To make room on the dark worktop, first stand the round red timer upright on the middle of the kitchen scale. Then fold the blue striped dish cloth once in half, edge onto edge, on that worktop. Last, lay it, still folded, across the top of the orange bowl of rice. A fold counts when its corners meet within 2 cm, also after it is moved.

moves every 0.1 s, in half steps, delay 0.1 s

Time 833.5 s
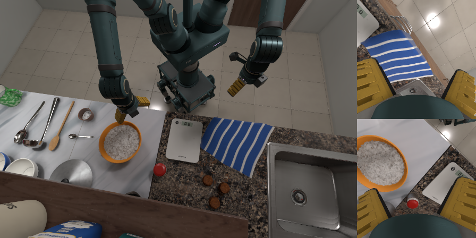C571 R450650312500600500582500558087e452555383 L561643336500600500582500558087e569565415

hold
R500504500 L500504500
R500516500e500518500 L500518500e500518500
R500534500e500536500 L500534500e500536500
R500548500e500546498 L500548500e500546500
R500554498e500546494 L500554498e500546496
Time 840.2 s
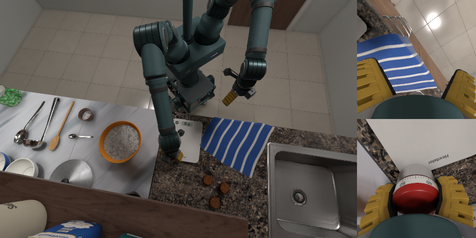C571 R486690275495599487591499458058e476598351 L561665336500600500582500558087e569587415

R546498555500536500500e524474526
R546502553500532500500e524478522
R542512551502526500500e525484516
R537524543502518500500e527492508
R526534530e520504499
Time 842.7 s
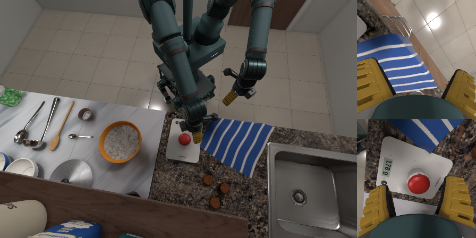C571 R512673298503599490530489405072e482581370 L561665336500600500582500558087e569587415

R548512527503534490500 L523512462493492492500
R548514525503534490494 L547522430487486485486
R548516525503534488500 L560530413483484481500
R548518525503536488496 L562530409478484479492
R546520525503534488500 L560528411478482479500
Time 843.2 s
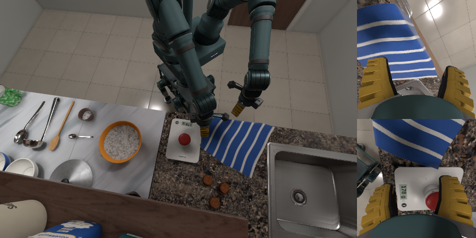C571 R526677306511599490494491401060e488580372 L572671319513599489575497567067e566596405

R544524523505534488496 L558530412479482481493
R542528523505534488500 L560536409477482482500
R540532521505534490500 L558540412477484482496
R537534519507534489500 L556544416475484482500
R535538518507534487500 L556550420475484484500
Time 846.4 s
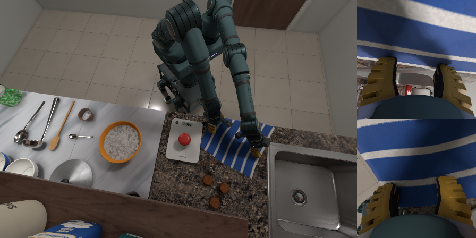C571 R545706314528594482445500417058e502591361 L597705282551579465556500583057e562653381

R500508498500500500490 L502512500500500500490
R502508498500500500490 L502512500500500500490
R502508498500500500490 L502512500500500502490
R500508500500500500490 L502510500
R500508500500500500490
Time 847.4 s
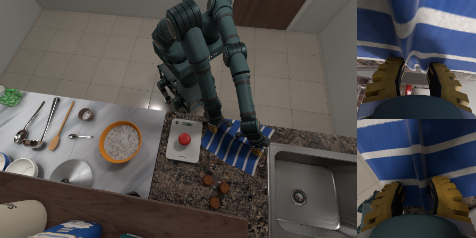C571 R545706314528594481445500417043e502591362 L597705282551578465556500583036e561652381

L500514500502500500490
R498510500500500500490 L500512498502500502490
R498510500500500500490 L502512498500500502490
R498510500502500502490 L502512500500500500490
R498508500502500502490 L502512500502500500491
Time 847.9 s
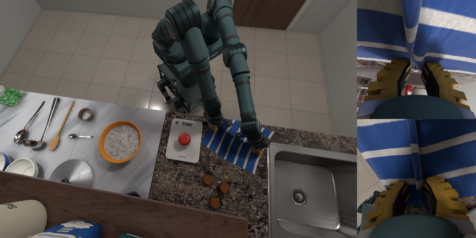C571 R545706314528594481445500417027e502591361 L597705282551579465556500583019e562652381

R500508500500500500490 L502512500502500502494
R500508500500500500490 L502512502500500502495
R498508498500500500493
R500508500500500502494 L502512500
R500508500 L502512500502500500500
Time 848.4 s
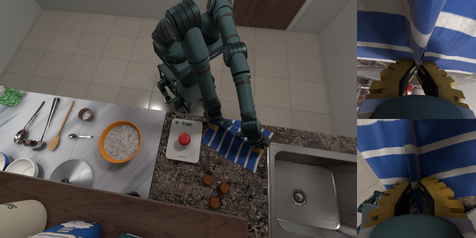C571 R545706314528594481445500417005e502591362 L597705282551579465556501583004e562651381

R500508500 L502512500
hold
hold
hold
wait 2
R498482498 L502486500498500500500
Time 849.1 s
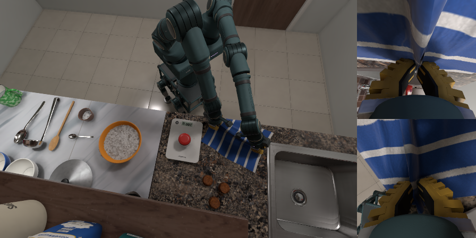C571 R545706314527594481445500417004e502591362 L597705282551579465556500583005e562652381

R498458494 L502462498492498499500
R497438488498496500500 L500440496484496499500
R495436480496492500500 L498436494478494502500
R494444468494490502500 L499444490474492502500
R491452459492488505500 L501454486468488502500
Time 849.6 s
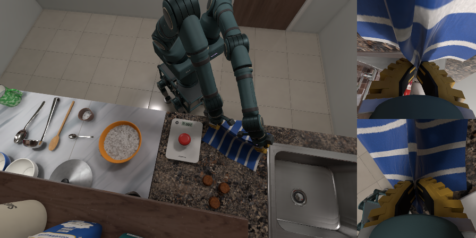C571 R544695312528594481447498415003e500585367 L597695281552575459554509584004e560639383

R491460457492486505500 L497462486466488504500
R489462453490484503500 L497464486466488504500
R489468455492484503500 L499468484466488504500
R491468455492486503500 L501470484466488504500
R491468455490486503500 L499470486468488504500
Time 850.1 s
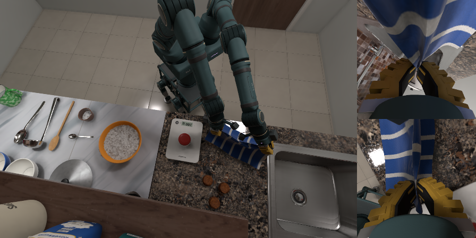C571 R541683299527594478460490409003e496584367 L597684277555561443543538582004e552631384

R491466455490486505500 L499470486466486504500
R489466455490486505500 L499468484466486502500
R489468455492486503500 L499470486466488502500
R491466455492484503500 L499470486466488504500
R489466455490484503500 L499470486466486504500
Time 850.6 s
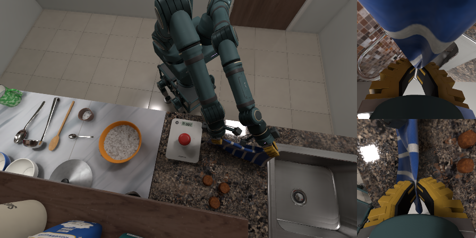C571 R539675288527593474471482406003e494585365 L597676274560545434533560572004e545633384

R491466455490484503500 L499468484466486504500
R491470459492486503500 L499472486468488504500
R494482472494492502495 L499482492480494501500
L500494498
hold
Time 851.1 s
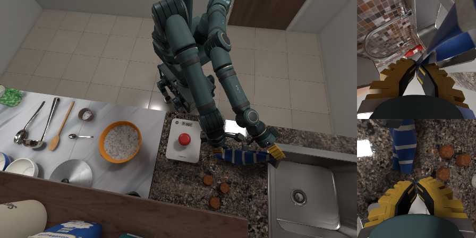C571 R537667278529591471484475405003e492587362 L596669270565530430524579556004e539640383

hold
hold
L500500500
hold
hold
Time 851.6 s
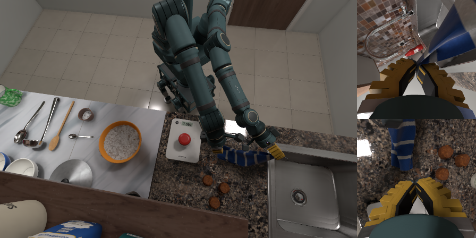C571 R537667278528591471484474405000e492587362 L596669270566529430525579556004e539640383

hold
hold
hold
hold
hold
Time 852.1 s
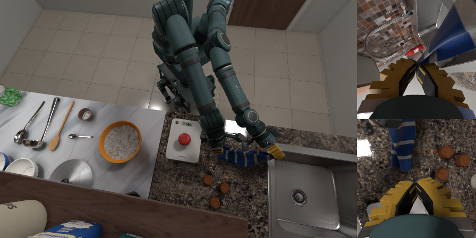C571 R537667278528591471484474405000e492587362 L596669270566529430525579556004e539640383

hold
hold
hold
hold
hold
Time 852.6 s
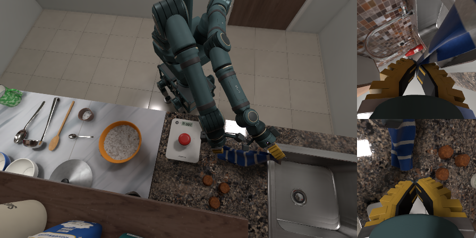C571 R537667278528591471484474405000e492587362 L596669270566529430525579556004e539640383

hold
hold
hold
R502514506497496488510 L493486509508500505500
R505530510496494476518 L483470515517502509500
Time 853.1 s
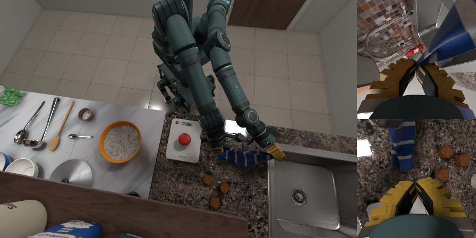C571 R537667278528591471484474405000e492587362 L596669270566529430525579556004e539640383

R503536514496492472500 L477460520519502511500
R505536514496492472528 L477464520521502511500
R507536514494492472500 L481464519521502513500
R505538514494492470507 L481462517521504513500
R505536514496492470500 L479464518521504511495
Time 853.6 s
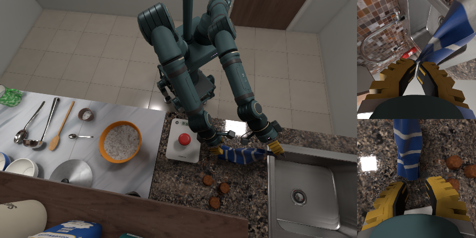C571 R539677281552580470484474405036e476592356 L591659275560548436518570569004e543621388

R505538514496492470508 L477464520521502511500
R505530512496494476500 L481470515517502511500
R500514506497496488500 L493484509
R502502502
hold
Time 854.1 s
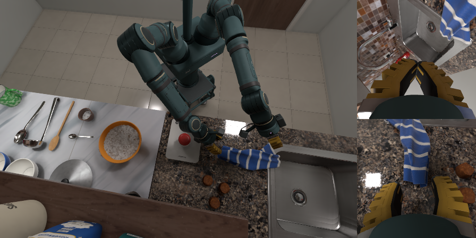C571 R539684284567568470484474405047e463600350 L587652279555560442515561577000e547616391

hold
R513510491509502511500 L501502510493494511510
R527518482518504523500e594490495 L502502522485486521509
R539518479522504528500e612496494 L506504528482482527500
R534522477524504532500e614508494 L504504528482482527512
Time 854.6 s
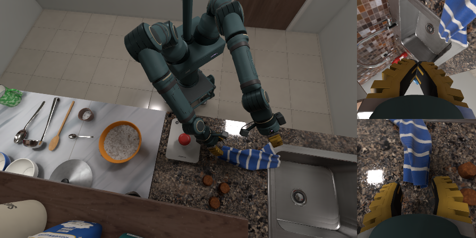C571 R543686281560576476485481403047e478599349 L587653282553561441504568574001e546611393

R532520476524504532500 L500504526482484527500
R534522475522506530503 L502504526482484529504
R533528480520506529500 L504504526480482530500
R529536482518504525500 L504504526482482527508
R519540487513502517500 L500506526482482527500
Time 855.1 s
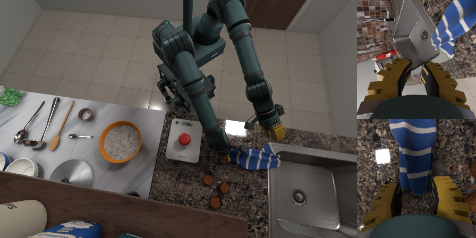C571 R551692276539592490485495401051e499606347 L588654288547563438477576561018e545604398

R512542493507502510500 L500506526482482527500
R504540498 L502506526482482527500
R504538500500500500488 L502506526482484527506
R502528500 L504508526482484527500
R502510500498500500478 L502508526482482527500
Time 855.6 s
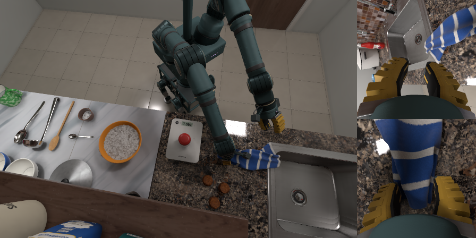C571 R554703274530595496484501401052e507616343 L588655296540563434447575540030e544596404

L502508526480482528500
R500498502500500500474 L502508524480484528506
L504510524482482527500
R502500500500500500490 L504512522482482527503
R500500500500500500490 L500510522482484527500
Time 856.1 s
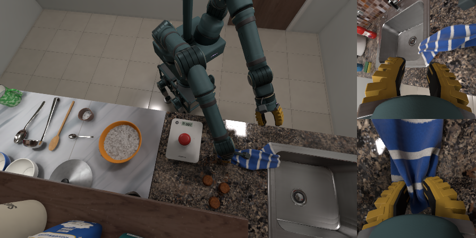C571 R554703274530595495484500401022e507616343 L589658302536561429427566519037e544592408

R498500500500500500493 L502510524482484529500
R500500500500500500493 L504512524482484527500
L504514522482482527506
L500514522482482527500
L502512522482484527503e537486515
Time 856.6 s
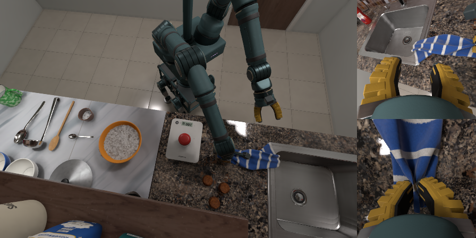C571 R554703274530595495484500401006e507616344 L589661308532557424410544495049e549588412

R498500500 L502514522480484528500e549486517
L506514522480482528500e553488514
L501516520482482527500e555492514
L502516522482484527507e561494516
L502516522482484529500e565498515
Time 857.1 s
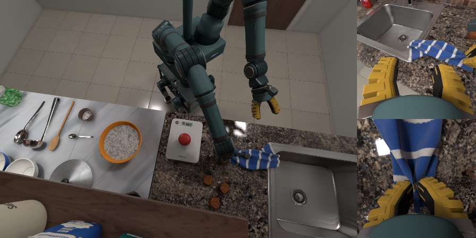C571 R554703274530595495484500401006e507616344 L590664313531551420405521476054e559585415

L504512522482484527500e563500514
L501508514487490517500e541502509
L500504504494496506500e518502503
hold
hold
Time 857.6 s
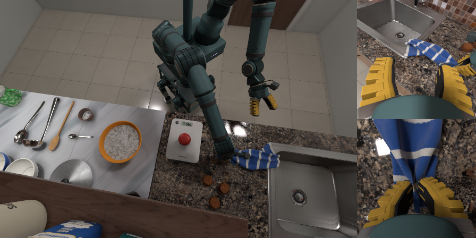C571 R554703274530595495484500401006e507616344 L590667317531547417406500465062e571585418

R506474502
R510446503
R512428505
R511428507
R511426507
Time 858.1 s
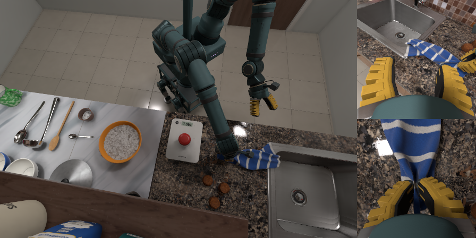C571 R556694275530595495484500401006e507612346 L590667317531547417406500465062e571585418

R509426511498500502494
R509420513496500504500
R505434514496500504500
R503464508
hold
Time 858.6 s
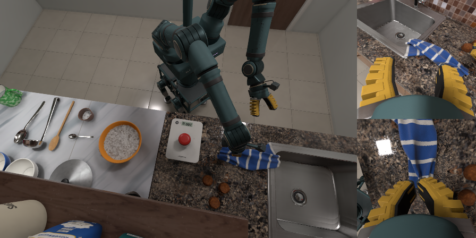C571 R558674278528596493483497401000e507601353 L590667317531547417406500465062e571585418

hold
R514520495502500504513
R527538492502500506525
R537552489505500508500
R535548487505500508535
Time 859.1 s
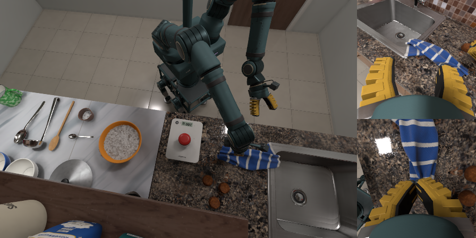C571 R562679277525597494484498401000e512608351 L590667317531547417406500465062e571585418

R531548492502500506500
R526548492502500504537
R518548495502500504500
R510550495
R504546498
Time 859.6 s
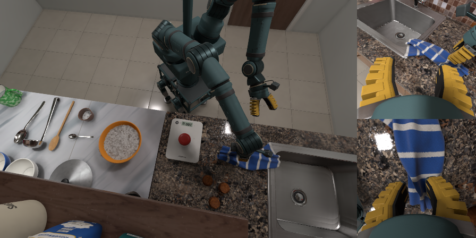C571 R568690275521598497484501401038e519618347 L590667317531547417406500465062e571585418

R502546500
R500546502
R500544500500500500484
R502526500
R502510500500500500471
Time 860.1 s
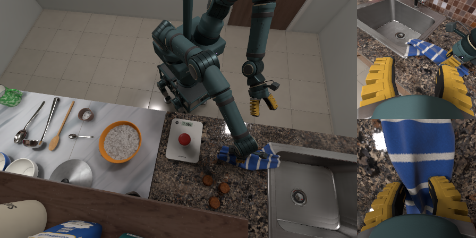C571 R569702275520598497484500401038e520624345 L590667317531547417406500465062e571585418

hold
hold
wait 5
R500500500500500500494
R500500500500500500494
R500500500500500500494
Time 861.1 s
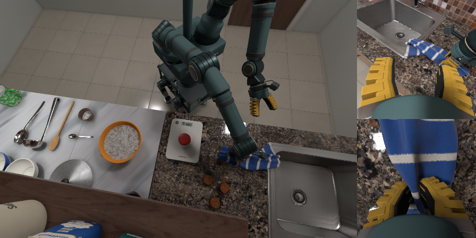C571 R569703275520598497484500401011e520625345 L590667317531547417406500465062e571585418

hold
hold
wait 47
R500500500500500500504
hold
hold
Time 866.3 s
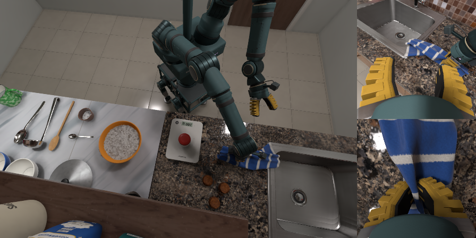C571 R569703275520598497484500401002e520625345 L590667317531547417406500465062e571585418

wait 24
R500500500500500500504
hold
hold
hold
hold
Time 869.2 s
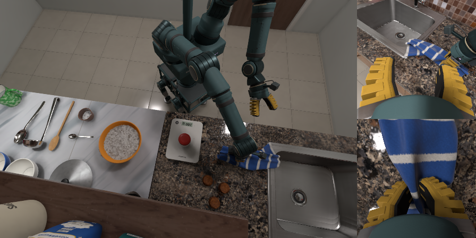C571 R569703275520598497484500401010e520625345 L590667317531547417406500465062e571585418

hold
hold
hold
hold
R500500500500500500497
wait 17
R500500500500500500508
hold
hold
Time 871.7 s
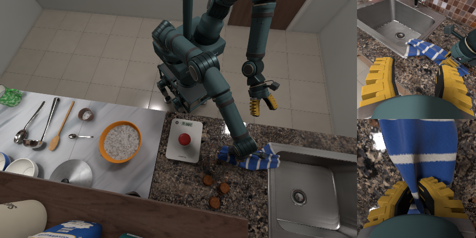C571 R569703275520598497484500401006e520625345 L590667317531547417406500465062e571585418

R500500500500500500495
R500500500500500500494
R500500500500500500492
R500500500500500500492
hold
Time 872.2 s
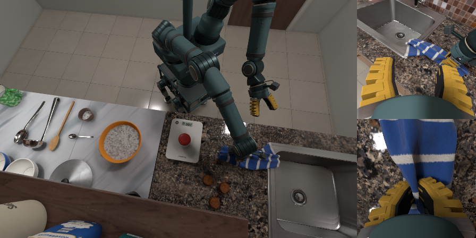C571 R569703275520598497484500401001e520625345 L590667317531547417406500465062e571585418

hold
R500500500500500500495
hold
hold
hold
